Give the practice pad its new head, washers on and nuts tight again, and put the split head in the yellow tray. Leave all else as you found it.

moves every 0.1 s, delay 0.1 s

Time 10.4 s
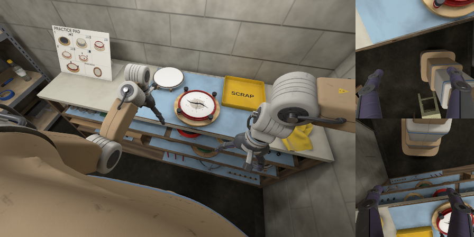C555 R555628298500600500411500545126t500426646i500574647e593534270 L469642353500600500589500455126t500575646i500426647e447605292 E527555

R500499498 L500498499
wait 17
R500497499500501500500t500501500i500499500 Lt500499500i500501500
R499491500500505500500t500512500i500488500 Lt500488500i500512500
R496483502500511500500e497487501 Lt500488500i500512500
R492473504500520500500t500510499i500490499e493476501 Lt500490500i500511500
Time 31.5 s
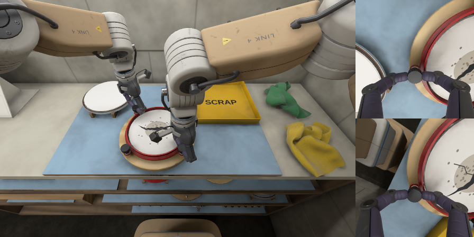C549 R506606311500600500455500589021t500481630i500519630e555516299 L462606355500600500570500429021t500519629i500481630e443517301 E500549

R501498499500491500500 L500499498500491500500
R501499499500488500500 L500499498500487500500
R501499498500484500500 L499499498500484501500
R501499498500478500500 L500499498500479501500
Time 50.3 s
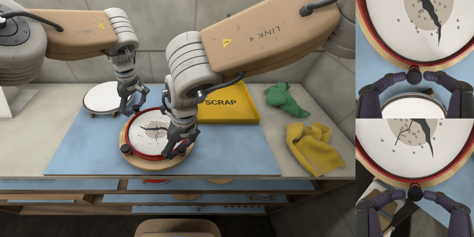C549 R506606311500600500584500555030t500475630i500523631e552507295 L462606355500600500437500423030t500524630i500477631e443522303 E500549

R500499498500559500500 L500499498500559500500e503506502
R501499498500559500500 L500499497500559500500e504504500
R501499499500560500500 L500499497500560500500e502503501
R500499499500561500500 L500499497500561500500e502503501
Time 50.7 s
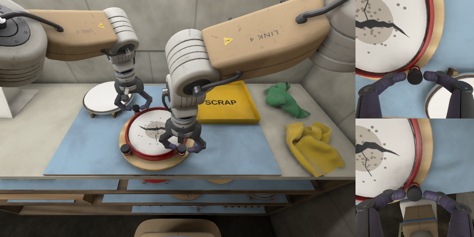C549 R506606311500600500596500471031t500476630i500524631e554513298 L463606355500600500400500499030t500524630i500477631e443522303 E500549

R500499498500561500500e499508503 L500498497500561500500e503503500
R500499498500559499500e498504501 L500498497500559500500e503502500
R501498498500559499500e498502500 L500499497501560500500e503502499
R500499499500560500500e499500500 L500499498501560500500e502503500
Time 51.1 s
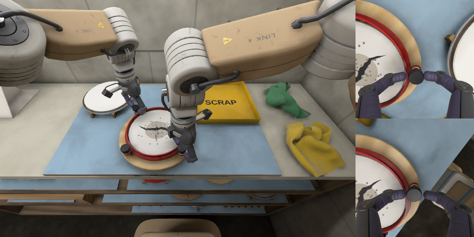C549 R506606310500600500537500407031t500476630i500524631e555516299 L462606354500600500437500578030t500524630i500477631e443522303 E500549

R500499499500559500500e500501500 L500499498500559500500e503502501
R500499499500560500500e499500500 L500498498500560500500e504503500
R500499499500561500500e500502501 L500498497500561500500e503503500
R500498499500561500500e500501500 L500499497501560500500e502504500
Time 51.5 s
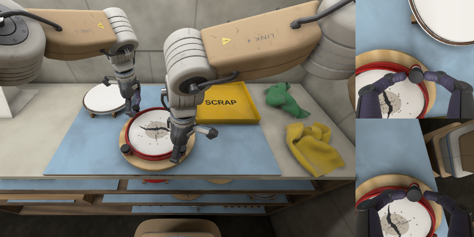C549 R506606311500600500452500412031t500476630i500524631e555516299 L462606354500600500520500598030t500524630i500477631e442522303 E500549

R500499499500560500500e501501500 L499499498501560500500e503504500
R501499499500559500500e501501501 L499499498500560500500e502502500
R501499499500559501500e501500500 L500498498500559500500e504501500
R501499499500560501500 L500498498500560500500e504502500
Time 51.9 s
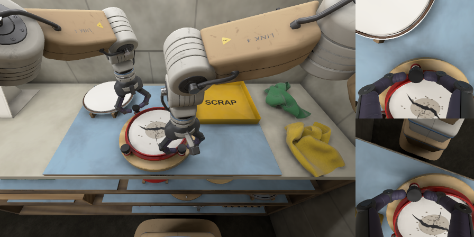C549 R506606311500600500402500483031t500476630i500524631e555516299 L462606354500600500589500546030t500524630i500477631e442522303 E500549

R501498499500559500500e500501500 L500499498501559500500e503502500
R500498499500560500500 L500499499501560500500
R500499499500560500500e499501500 L500499498500560500500
R501499499500556500500 L500498498500556500500
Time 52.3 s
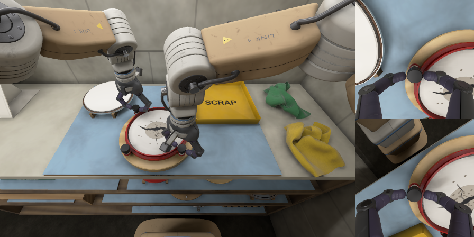C549 R506606311500600500417500556031t500476630i500524631e555517299 L462606355500600500596500472030t500524630i500477631e442521302 E500549

R501498499500534500500 L500498498500534500500
R501499499500514500500 L500498498500513500500
hold
hold
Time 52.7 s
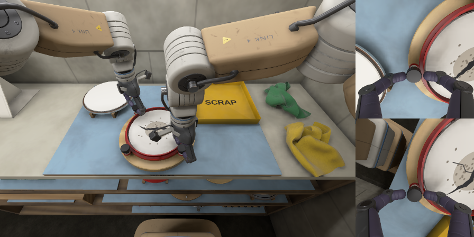C549 R506606311500600500458500591031t500476630i500524631e555518300 L462606354500600500567500426030t500524630i500477631e442517301 E500549

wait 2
R500498498 L500499499
hold
L501498499
hold
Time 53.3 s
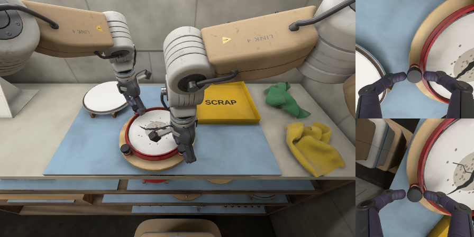C549 R506606311500600500458500591031t500476630i500524631e555518300 L462606355500600500568500427030t500524630i500477631e442518302 E500549

hold
L500499498
Rt500506500i500494499 Lt500494500i500506499
R501499498500499501500
R501499498500493501500 L500499498500493500500t500495500
R501499499500483500500t500498500i500499500e498495498 L500499498500483500500t500501499i500502499
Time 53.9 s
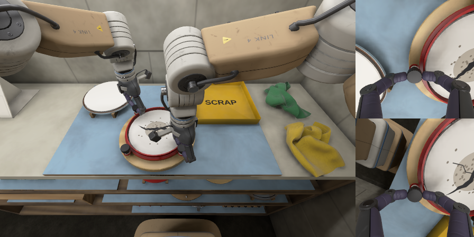C549 R506606311500600500457500590024t500480630i500520631e555518300 L462606355500600500568500427023t500520630i500480631e443518301 E500549

R500499499500468500500t500501498i500494497 L500499498501468500500t500498498i500507497
R500499498500453500500t500504497i500490495 L499498498501453500500t500495496i500512494
R501499498500443500500t500507496i500488494e496487494 L500498497500443500500t500493497i500512494
R501498498500441500500t500506497 L500498497500440500500t500492497i500512495
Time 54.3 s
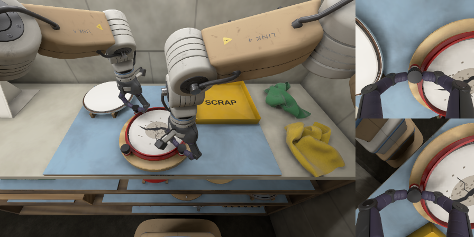C549 R505606310500600500422500562022t500480629i500519630e555515299 L462606355500600500593500464022t500520629i500482630e442520302 E500549

R501498499501440500500t500508497i500488495 L500498497500440500500
R500498499500439500500 L500498497500439500500
R500498499500439500500 L500499497500439500500t500492496e507508499
R500499499500440500500 L500499497500440500500i500512494e505504500
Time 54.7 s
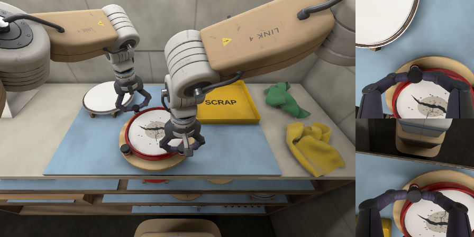C549 R506606310500600500402500479022t500480630i500518630e553510296 L462606355500600500587500550021t500520630i500482631e443525303 E500549

R500499499500439501500 L500498497500439500500e505503499
R499499499500439501500e496494495 L500499497500439500500e505502499
R499499498501440500500e497499498 L500499496500441500500e503501498
R499499498501440500500 L500498496500440500500e504503499
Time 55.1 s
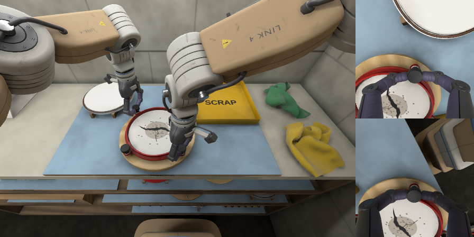C549 R506606310500600499455499411022t500480630i500518630e551505293 L462606355500600500515500599021t500520630i500482631e444526303 E500549

R499499498500440500500e499502500 L500498496500440500500e505502500
R499499498500440500500e501505503 L500498496500440500500e504501500
R499499497500439500500e500503502 L500499497500439500500e503502500
R499499497500440500500e498502500 L500499496500441500500e504502500
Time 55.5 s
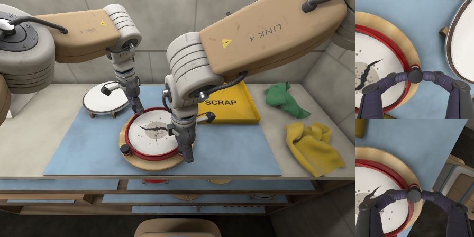C549 R506606310500600500542500409022t500480630i500518630e551505293 L462606355500600500432500573021t500520630i500482631e444525303 E500549

R499499497500440500500e499503501 L500498496500441500500e504503500
R499499497500439500500e500502501 L500498496500440500500e504503500
R499499496500438500500e499501500 L500498496500438500500e504503500
R499499496500439500500e499501501 L500498496500439500500e502503500
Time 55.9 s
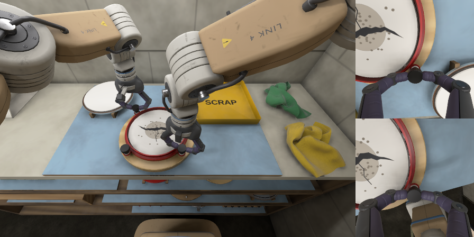C549 R506605311501600500597500476022t500480630i500518630e551505292 L463606355500600500400500494021t500520630i500482630e445525302 E500549

R500499496500440500500e499501501 L500498496501441500500e501503499
R500499497500440500500e500501501 L500498496501440500500e502504500
R500499497500439500500e500503502 L500498496500439500500e503504500
R501499497500440500500 L500498497500439500500e504502500
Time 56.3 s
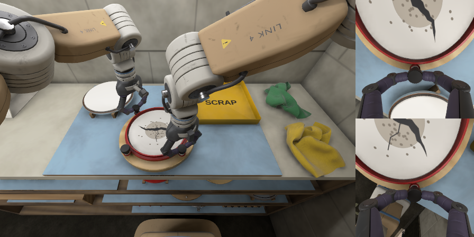C549 R506605311500600501579499561022t500480630i500518630e550504292 L463606355500600500442500418021t500520630i500482631e445525303 E500549

R501499497500453500500e499500500 L500498497500453500500
R501499497499476500500 L500498497500477500500
hold
L500499496501499500500
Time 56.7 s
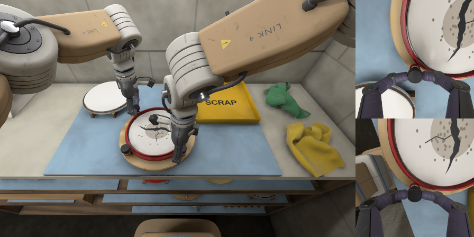C549 R506606311500600500526500596021t500481630i500519631e550504292 L462606355500600499503499400021t500520630i500482631e446526303 E500549

hold
hold
hold
R501499498500504500500t500504498i500493497 L500498497500503500500t500496498i500506497
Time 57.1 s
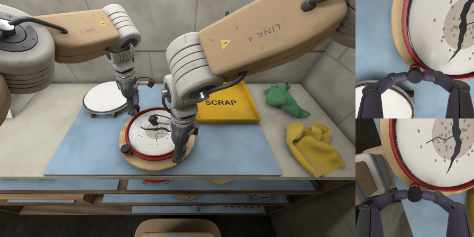C549 R506606311500600500526500597021t500481630i500519631e550504292 L462606355500600500504500400021t500519630i500482631e444525303 E500549

R501499498500509500500t500501500i500499500 L500499497500508500500t500500499i500501500
R502499498500517500500t500498500i500502500 L501499497500516500500t500502500i500498500
R502499498500526500500t500495500i500504500 L500499497500525500500t500504500i500496500
R501500498500540500500 L501499497500540500500
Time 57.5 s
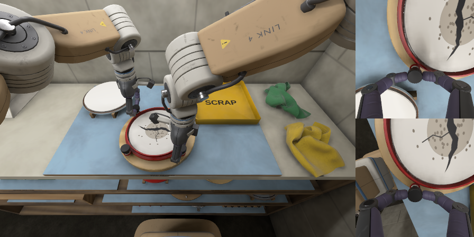C549 R506605311500600500538500593024t500480630i500520631e551505293 L462606355500600500492500400024t500521630i500480631e444525303 E500549

R501499499500553500500t500498500 L500498497500553500500
R501499499500558500500 L500498497500557500500e500498500
R501499499500560500500 L500499497500559500500i500499500e501502501
R500499498500559500500 L500499498500559500500e503504501
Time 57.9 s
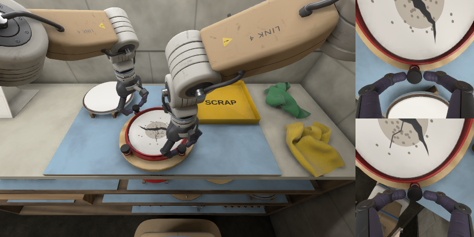C549 R506605311500600500589500545030t500476630i500523631e553509296 L463605355500600500428500430030t500524630i500477631e443522303 E500549

R500498498500559500500 L500498498500560500500e503503501
R501499498500559500500 L500499497500559500500e503505501
R501499499500559499500 L500499497500559500500e502503501
R500499499500561499500e499507502 L500499497500561500500e503502500
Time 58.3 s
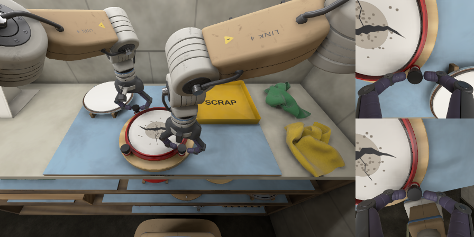C549 R506605310500600500592500461030t500476630i500523631e555514298 L463606355500600500400500510031t500524630i500477631e443522303 E500549

R499499498500561500500 L499498498500561500500e503501500
R500499498500559500500e499501500 L500498497500559500500e503503500
R501499499500560500500e498499499 L500499497500560500500e503504501
R500499499500560500500e498500499 L500499497501560500500e502504501
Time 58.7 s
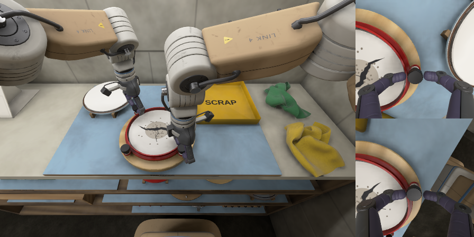C549 R506606310500600500527500404030t500476630i500523631e555516299 L462605355500600499445501584031t500524630i500477631e443522302 E500549

R500499499500559500500e499501500 L500499498501559500500e501503501
R500499499500560500500e499502500 L499499498500560500500e503502500
R500498499500560500500e499500500 L499498498500560500500e504502499
R501498499500559500500e500502501 L500498498500559500500e503502500
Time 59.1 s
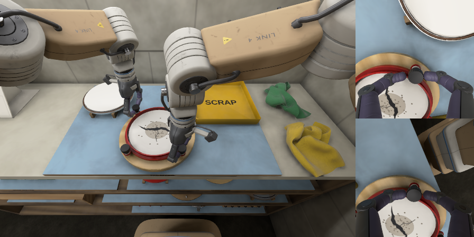C549 R506605310500600500442500419030t500476630i500523631e555516299 L462606355500600500531500595031t500524630i500477631e443522303 E500549

R501499499500560500500e500501500 L500499498501560500500e503503500
R500499499500559500500e500501500 L500499498501559500500e503504500
R500499499500559500500e500501500 L500499498500559500500e504504501
R501499499500559501500e501500500 L500499498500559500500e503501500
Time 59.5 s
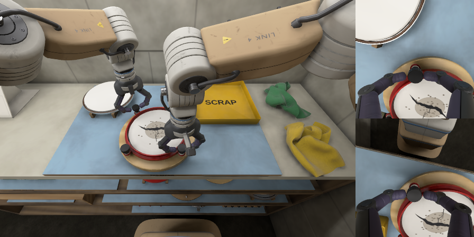C549 R505605311500600500400500493030t500476630i500523631e554516299 L462606355500600500593500536031t500524630i500477631e442522303 E500549

R501499499500555501500 L500498498500555500500
R501498499500534500500e501502501 L500498498500534500500
R501499499500514500500 L500498498500514500500
L500499498
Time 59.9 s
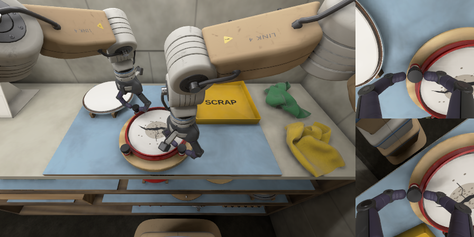C549 R506605311500600500421500562030t500476630i500523631e555516299 L462605355500600500594500465031t500524630i500477631e443520302 E500549

R500499498
Rt500506500i500495500 Lt500495501i500505500
R500498499500499500500 L500498497500499500500
R501498499500497500500t500505500i500495500 L500498497500497500500t500495500i500505500
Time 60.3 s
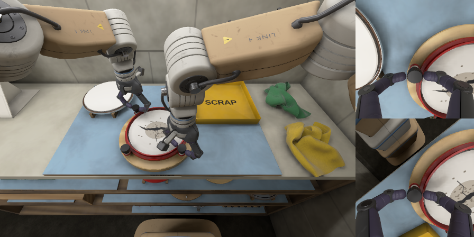C549 R505606310500600500423500563028t500478630i500522631e555516299 L462606355500600500593500463029t500523630i500478631e443520302 E500549

R501499499500488500500t500499500 L500499498501488500500t500501499i500501499
R500499499500476500500t500501498i500495497 L500499498500476500500t500499498i500506497
R500499499500460500500t500505497i500491495 L500499498500460500500t500496497i500510495
R501499498500447500500t500507496i500490494 L500498498500447500500t500493496i500512494
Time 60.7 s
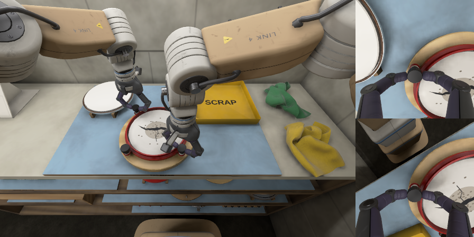C549 R505605311500600500412500548024t500479631i500519631e555515299 L462606355500600500598500480024t500521630i500481631e442521302 E500549

R501498498500441500500e496487494 L500498497500441500500
R500498499500440500500t500507496i500489495 L500498497500440500500t500492497i500511495e507511500
R500498499500441500500 L500498497500440501500e507506501
R500498499500441500500 L500498497500440501500e506503500
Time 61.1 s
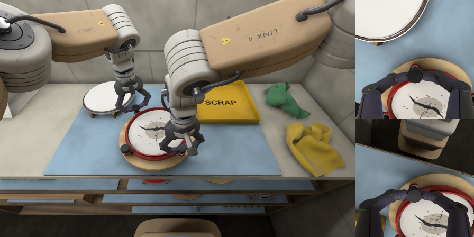C549 R506606310500600500406500467022t500480630i500518630e553511296 L462606355500600500580500560021t500520629i500482630e443525303 E500549

R500498499500439500500i500490495 L499498497500440500500i500512495e503502499
R500498499500439501500 L499498497500440500500e503502500
R500498499501439501500e497494496 L499499497500439500500e503502500
R500498498501441500500e498500499 L499499497500440500500e503502500
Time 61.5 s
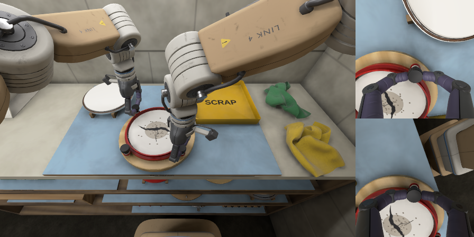C549 R506606310500600499456499410022t500480630i500518630e551505293 L462605355500600500515500599021t500520630i500482631e444525303 E500549

R499498498501440500500e498501500 L499499497500440500500e503502500
R499498498500439500500e499501500 L499499496500440500500e503503500
R499498498500439500500e499502501 L499499496500439500500e503503500
R499498498500440500500e499501500 L499499496500439500500e504503500
